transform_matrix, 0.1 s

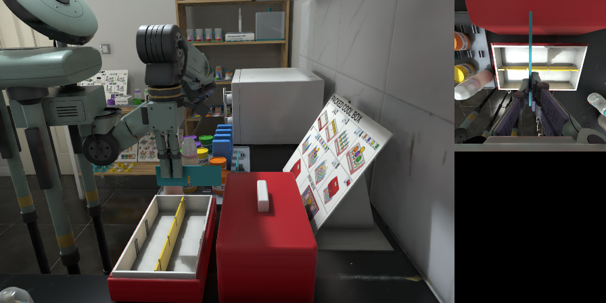R 463 -379 187, -1 1 -100, -17 -99 -1, 3. Base. Camera 514 -997 451, 10 93 -35, 99 -12 -3
matrix: 0.985 -0.170 -0.005 0.463 -0.170 -0.985 0.011 -0.379 -0.007 -0.010 -1.000 0.187; gripper: 0.003
base: 0.000 0.000 0.000

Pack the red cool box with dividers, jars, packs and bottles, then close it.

matrix: 0.985 -0.170 -0.002 0.437 -0.170 -0.985 0.001 -0.428 -0.002 -0.001 -1.000 0.179; gripper: 0.000
